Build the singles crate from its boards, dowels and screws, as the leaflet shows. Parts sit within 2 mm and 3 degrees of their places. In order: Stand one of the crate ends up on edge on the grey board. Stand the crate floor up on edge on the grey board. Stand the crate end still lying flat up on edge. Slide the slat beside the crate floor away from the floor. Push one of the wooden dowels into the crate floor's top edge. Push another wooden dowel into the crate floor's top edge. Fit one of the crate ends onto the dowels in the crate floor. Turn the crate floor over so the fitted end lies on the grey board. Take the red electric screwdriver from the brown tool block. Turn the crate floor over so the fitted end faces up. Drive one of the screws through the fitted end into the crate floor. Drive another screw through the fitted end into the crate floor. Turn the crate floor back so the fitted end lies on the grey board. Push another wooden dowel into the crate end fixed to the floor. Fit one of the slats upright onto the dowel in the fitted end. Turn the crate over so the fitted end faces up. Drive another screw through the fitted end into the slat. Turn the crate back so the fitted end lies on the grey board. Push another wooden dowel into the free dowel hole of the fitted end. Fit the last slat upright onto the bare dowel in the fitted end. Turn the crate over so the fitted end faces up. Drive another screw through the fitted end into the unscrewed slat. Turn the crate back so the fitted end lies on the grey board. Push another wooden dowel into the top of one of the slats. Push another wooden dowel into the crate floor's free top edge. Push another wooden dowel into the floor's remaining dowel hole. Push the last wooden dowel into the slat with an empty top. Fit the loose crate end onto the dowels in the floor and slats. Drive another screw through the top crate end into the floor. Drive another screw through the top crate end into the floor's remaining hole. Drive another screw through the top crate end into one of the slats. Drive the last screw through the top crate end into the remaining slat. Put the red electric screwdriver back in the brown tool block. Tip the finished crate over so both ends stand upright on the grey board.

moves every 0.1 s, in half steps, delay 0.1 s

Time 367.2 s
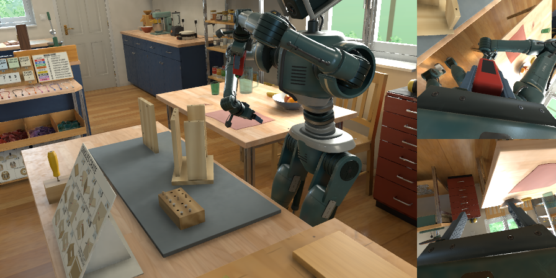C522 R547654697558558557432497573092e528576721 L525573636495585553534452581042e541530531

B503475441
B502480451
B501487468
B501494485
B502495486
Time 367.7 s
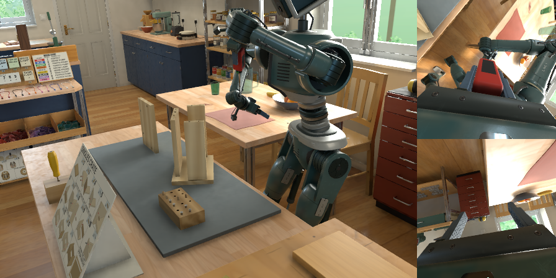C522 R559655714567558546445497583092e546576742 L527573658504585552547452574042e524530553

B504490473
B507483454
B508478443
B508477440
B507480446
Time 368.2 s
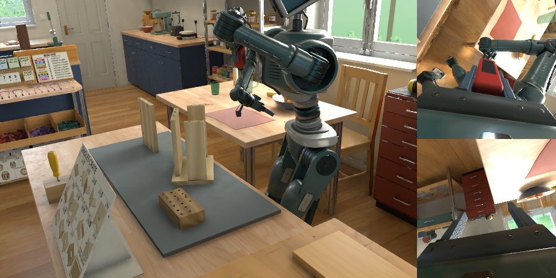C522 R568655725573558537457497590092e558576752 L529573674511585552557452566042e513530568

B506485459
B503492478
hold
hold
hold
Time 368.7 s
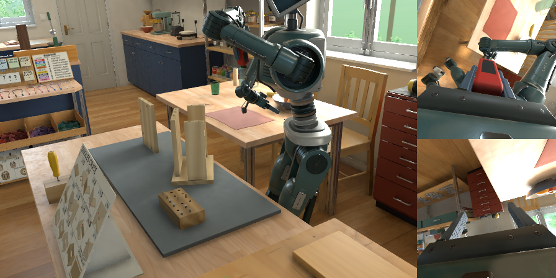C522 R577654731576558529467497594092e572576761 L532573684516585550564452560042e504530584

hold
hold
hold
hold
R484502484488500498460 L499498476
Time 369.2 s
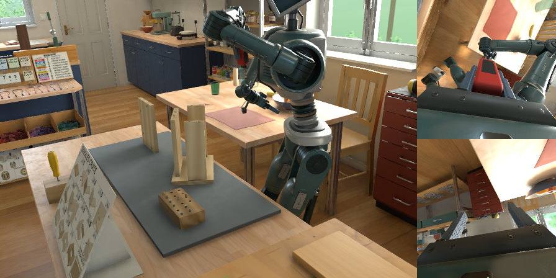C522 R577654731576558529466497594092e571576761 L532573684516585550564452560042e504530584

R466504468473500495460 L500500452
R445504451459502493460 L498500424
R431506436447502493460 L498500405
R422506429441502496468 L497502398
R420506428439502498500 L496502396
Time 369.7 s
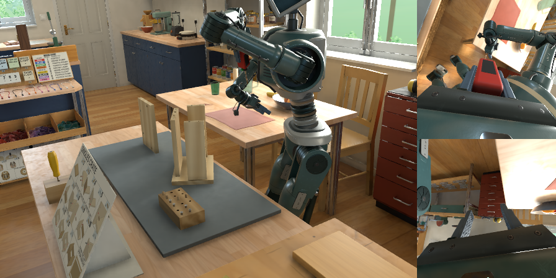C522 R564656719579560508468530590057e569584760 L532574667516585551564452560042e502531569

R420506428438502502500 L498500393
R420506428438502506500 L498500393
R418506430439502510500 L498502393
R418504428439502512500 L498502395
R418504428442504516500 L498502395
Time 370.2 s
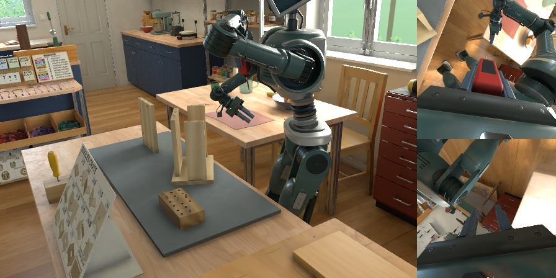C522 R540657698576558469466575556038e560601752 L531575636516585551564452560042e507539535

R418504428442504520500 L498502393
R416504430442506522500 L498502393
R416504430443506526500 L498502393e580542403
R416504430445508529500 L496502394
R416502430448510531500 L495502396498498498500
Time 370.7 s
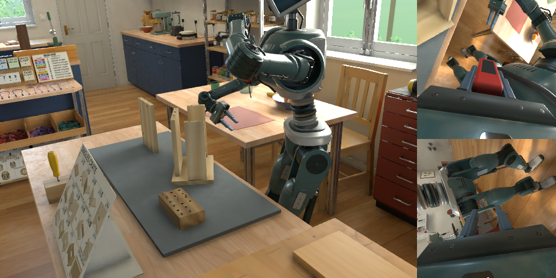C522 R520658682564549440451586518038e553612744 L530575611516585551564452560042e521548513

R414502430450510533500 L481506400492488497500
R414502430452512536500 L465512404483478496500
R412502431453514538500 L446518410475466497500
R413502433455516540500 L434522414469456496500
R413502433459518542500 L428522415467452496500
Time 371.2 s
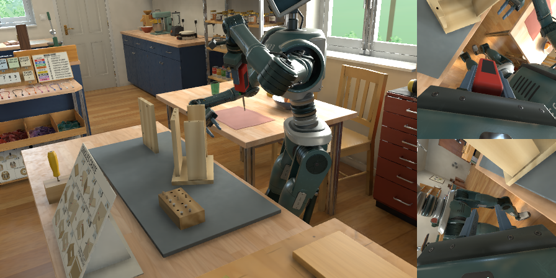C522 R497658663543532416426567488038e545622730 L521579586509591541549460577042e542557498

R413500435461518543500 L428522415465450496500
R413500435464520545500 L428524413465450494500
R413500435466524547500 L428524415465450496500
R413500437468526549500 L431524420469452498500e492498503
R418502442472526546500 L438526429474456501500e494498503
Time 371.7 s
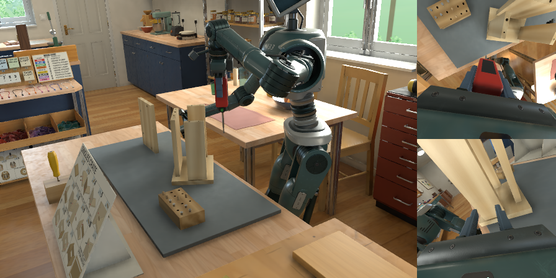C522 R473658646516513402404526487038e537629713 L503586564500599514508486599042e543558498

R431500452479522537500 L451526450484468504500e502504498
R449500464486516528500 L468524470493480507500e506506497
R471500482494510515500 L484512488499490506500
L496502497
hold
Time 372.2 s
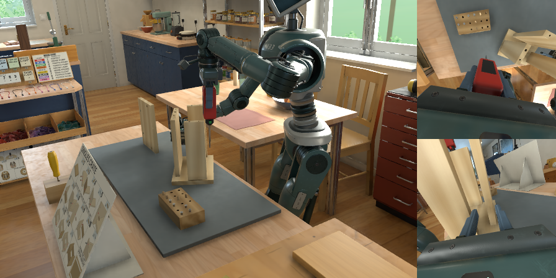C522 R460658636500500400400500500038e529628698 L493591554494600504487495599042e543559498

R502502502500500500500
hold
hold
R495500493
R491500481
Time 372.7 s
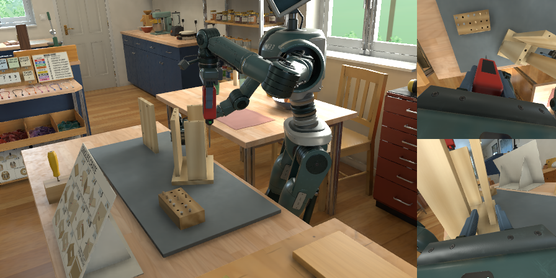C522 R460658637500500400400500500038e529629698 L493591554494600504487495599042e544559497

R493498461
R497498444
R498500436 L500498500
R498500436
R499500450
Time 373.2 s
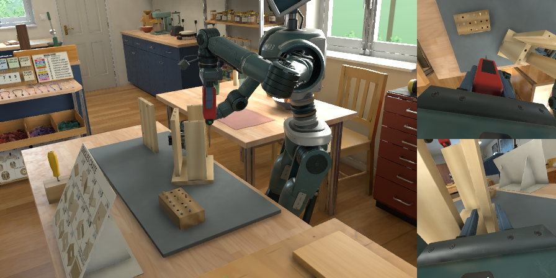C522 R458658624500500400400500500038e527628692 L493591554494600504487495599042e544559497

R500500468
R500500486
hold
hold
R500500500500500500462
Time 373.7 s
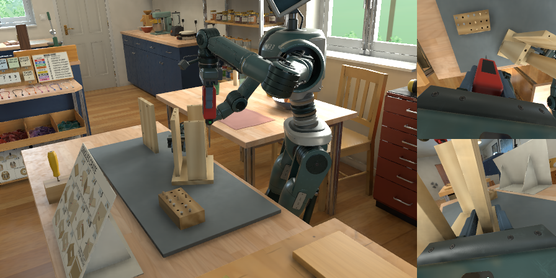C522 R458658618500500400400500500038e526628688 L493591554494600504487495599042e544559497

hold
R500500500
hold
hold
hold
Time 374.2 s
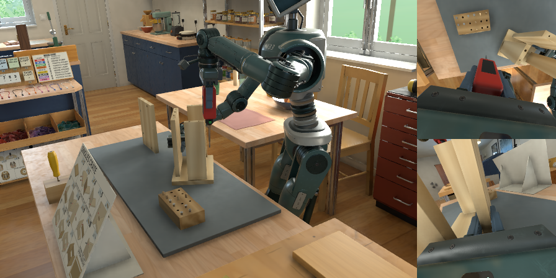C522 R458658618500500400400500500018e526628688 L493591554494600504487495599042e544559497

hold
hold
R502494500
R502484500
R502472500
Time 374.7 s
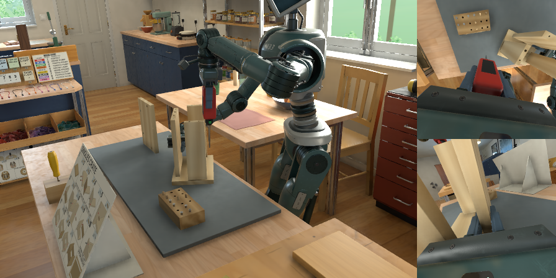C522 R458658618499501400400501501018e527628688 L493592554494600504487495599042e544559497

R500458498
R500450500496500497500
R502444500491500489500
R508454501491500477500
R512462498492500467500
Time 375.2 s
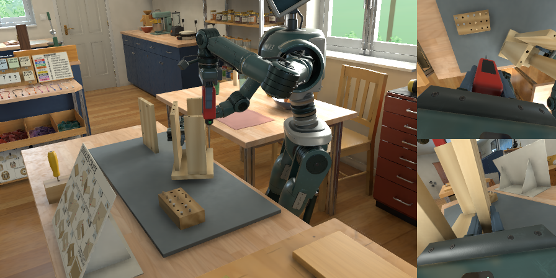C522 R458649618500503400400503500018e529630693 L493591554494600504487495599042e544559497

R516472500494502454500
R518474500493502448500e519512508
R520476501493500446500
R520474499493500446500
R520476499493500446500
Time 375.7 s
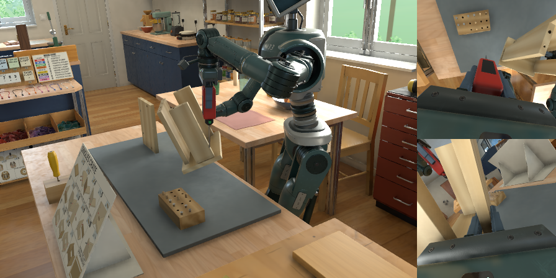C522 R462644618500503400410543502018e533632697 L493592554494600504487495599042e544559497

R520474501493502446500
R518474502493502446500
R520476499493500448500
R520476499493500448500
R520474501493500448500
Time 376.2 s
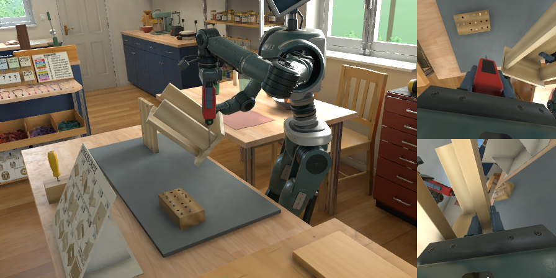C522 R467640618499503400440580503018e537632702 L493592554494600504487495599042e544559497

R520474501493500448500
R518474502493500448500
R520476499493500448500
R520476501493502448500
R522476501492500451500
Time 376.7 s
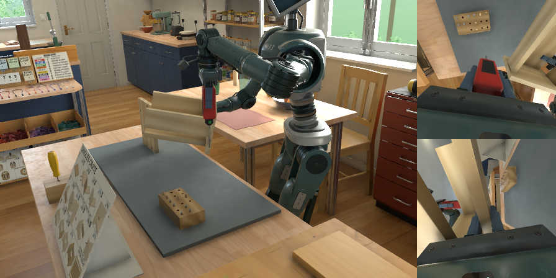C522 R472635618499503400484599504018e538631709 L493592554494600504487495599042e544559497

R520476501492500451500
R520474499494500450500
R518476500494500452500
R518474502494500452500
R520474501494500452500
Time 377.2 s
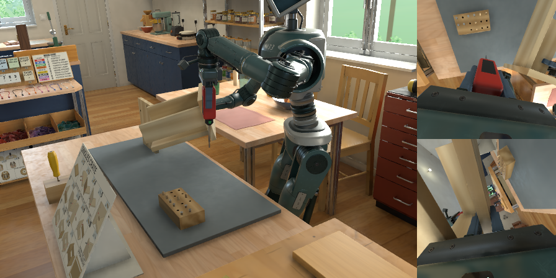C522 R477631618498503400537593503018e540629716 L493592554494600504487495599042e544559497

R520474501494500452500e510500513
R520474499492500455500e511502509
R520476499492502455500e508496513
R520476499492502455500
R520476501494500454500
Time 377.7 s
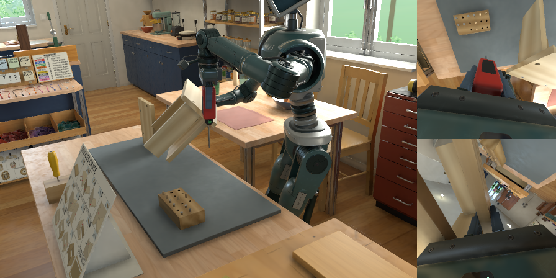C522 R481627618497503400572569500018e541627720 L493591554494600504487495599042e544559497

R520474501494500454500
R520476499492500455500
R520476499492500457500
R520476499494500456500
R518476502495500458500
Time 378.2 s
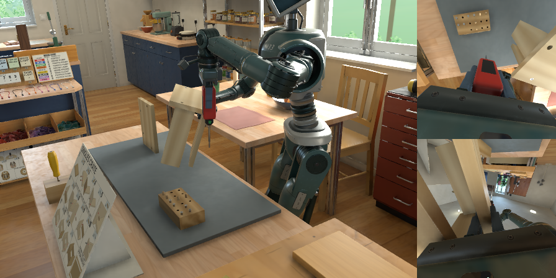C522 R486623618498504400596528499018e540622727 L493592554494600504487495599042e544559497

R518486500493500465500
R514496500492500473500
R510506499494500485500
R504510499
R504506499493500505500
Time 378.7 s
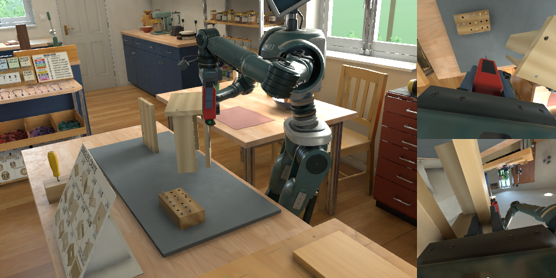C522 R489623618497504400600498497018e539619730 L493592554494600504487495599042e544559497

R504498499491500507500
hold
hold
R502492500493498505500
hold
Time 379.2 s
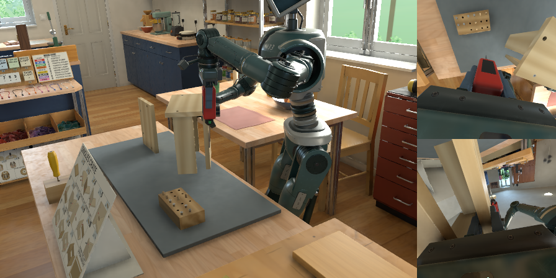C522 R489625618497502400600499497018e541621729 L493592554494600504487495599042e544559497

hold
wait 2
R502494500
R502504500493500507500
R502514498491500507500
R502518498491500505500
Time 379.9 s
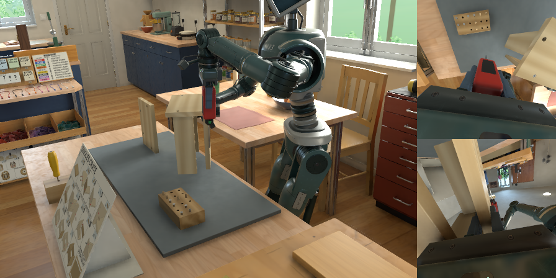C522 R489625618498501400600500498018e541622729 L493592554494600504487495599042e544559497

R500514500491500505500
R502508500
R502506500
hold
R502498500
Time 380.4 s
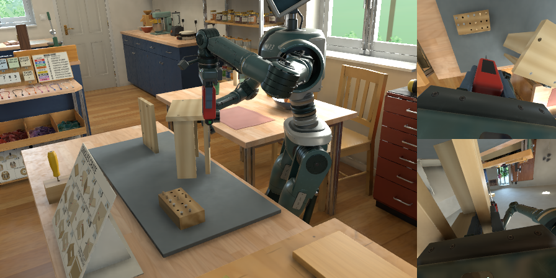C522 R489631618498498400600501498018e544625726 L493592554494600504487495599042e544559497

R502496500
R502500500
R502500498
R502498498
R502496500
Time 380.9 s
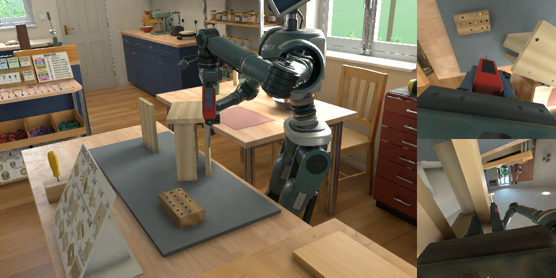C522 R489632618498499400600501498018e544625725 L493592554494600504487495599042e544559497

hold
hold
hold
R502496500497500504500
R502502500500500502500
R502506500502500500500
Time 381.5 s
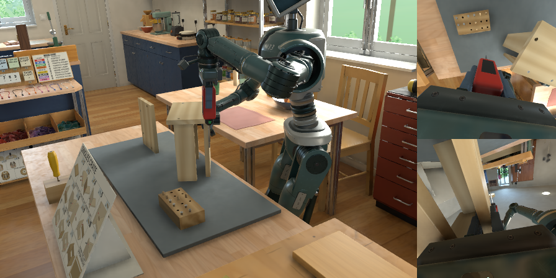C522 R489633618498499400600501498018e544625725 L493592554494600504487495599042e544559497

R502506500504500499500
R502504500504500499500
hold
hold
hold
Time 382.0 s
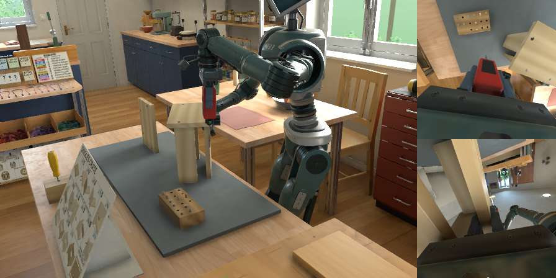C522 R489635618498502400600500498018e543625726 L493591554494600504487495599042e544559497

hold
R501508504500500498500
R501512508498500498500
R503508506
hold
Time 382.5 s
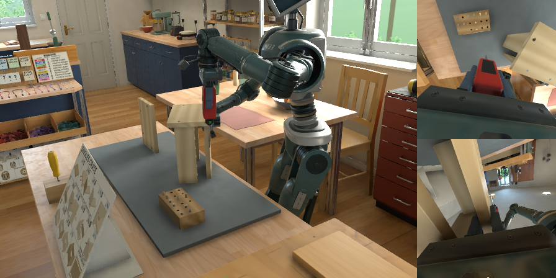C522 R489636619498499400600500498018e545626725 L493591554494600504487495599042e544559497

hold
hold
L487508492498502500500
L471520480498506498500
L453534466498508498500
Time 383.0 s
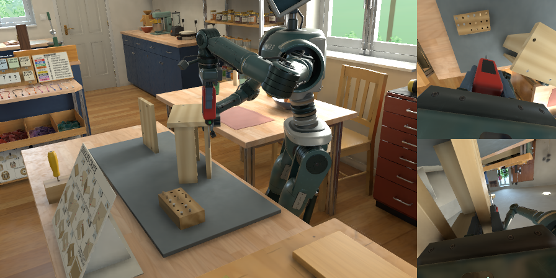C522 R489636619498500400600499498018e545626725 L492592553494600504488495599042e543559497

L440544459498510498500
L434548454498512498500
L433550452496514499500
L433550452496514501500
L431550452498514500500
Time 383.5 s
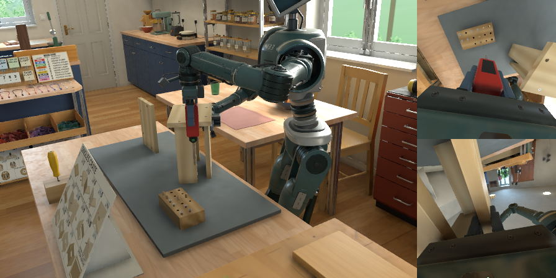C522 R490636619498500400600499498018e545626725 L477604543497600502497498600042e539563499

L431548452498514498500
L434548456496512499500
L445546463496510501500e470506518
L458544471498508500500e476506515
L473534481500506500500e483508510
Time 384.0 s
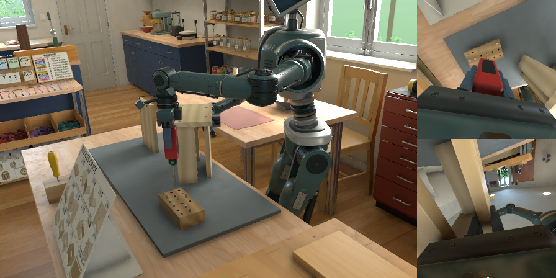C522 R490636619498500400600499498018e545626725 L460618531498600500509500600042e531566503

L487524494e493506505
L496510499
hold
hold
hold
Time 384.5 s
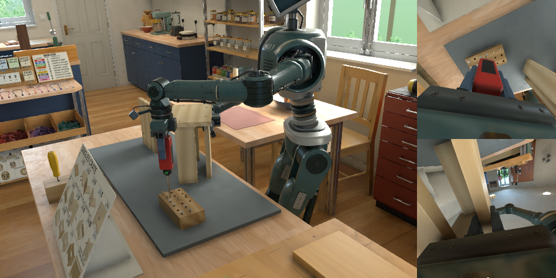C522 R490636619498500400600499498018e545626725 L456624528498600500511500599042e529567505

L498498502
L497504506
L497508506
L499508504
L498506502
L500504500
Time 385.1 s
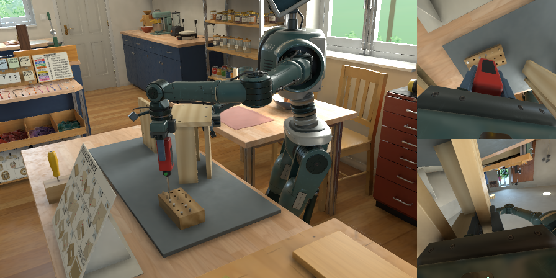C522 R490636619498500400600499498018e545626725 L456626529498600500511500599042e528568505

L500504500
L500504500
L500506500
R500504502
hold
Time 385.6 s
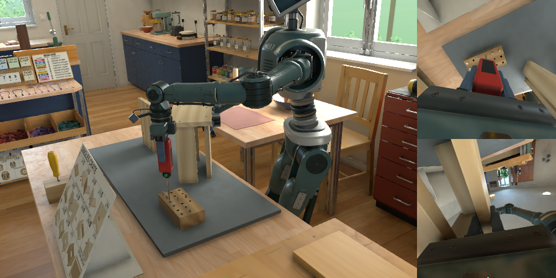C522 R490636619498500400600499498018e544625725 L456627529498600500511500599042e528568505

hold
hold
hold
hold
hold
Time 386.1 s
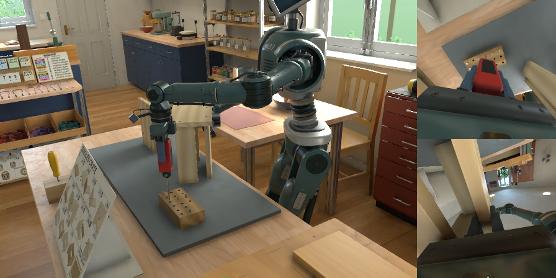C522 R490636619498500400600499498018e544626725 L456627529498600500511500599042e528568505

hold
hold
hold
hold
L501506496
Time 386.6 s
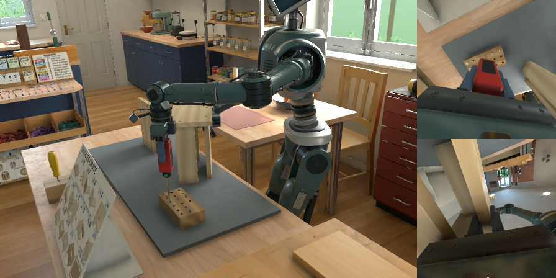C522 R490636619498500400600499498018e544626725 L456627529498600500511500599042e528568505

hold
L503506496
L504506499
L506506501
L504506501
